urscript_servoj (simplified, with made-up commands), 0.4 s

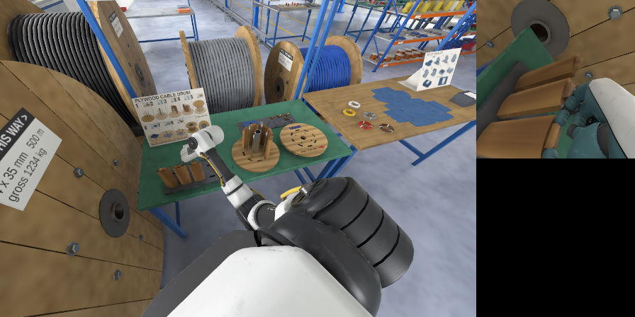R joints 20 5 99 31 -85 -66, 535 -193 947, 31 -14 -94, 41 91 0, 17, tips 17 22 107, 18 64 108, 6 43 74, -10 40 66, -21 39 60. Torso joints 450. Base. Head -41 51. Camera 49 -53 1546, 47 -41 -78, -66 -76 0
servoj([0.3453, 0.0858, 1.7218, 0.5335, -1.4857, -1.1560])
rq_move(211)
set_thumb([0.017, 0.022, 0.107])
set_index([0.018, 0.064, 0.108])
set_middle([0.006, 0.043, 0.074])
set_ring([-0.010, 0.040, 0.066])
set_little([-0.021, 0.039, 0.060])
set_torso([0.450])
set_base([0.000, 0.000, 0.0000])
set_head([-0.7143, 0.8907])

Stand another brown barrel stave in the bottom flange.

servoj([0.3545, 0.0870, 1.7413, 0.5325, -1.5135, -1.1424])
rq_move(255)
set_thumb([0.018, 0.038, 0.102])
set_index([0.019, 0.053, 0.102])
set_middle([0.006, 0.043, 0.070])
set_ring([-0.010, 0.040, 0.062])
set_little([-0.020, 0.039, 0.056])
set_base([0.000, 0.000, -0.0001])
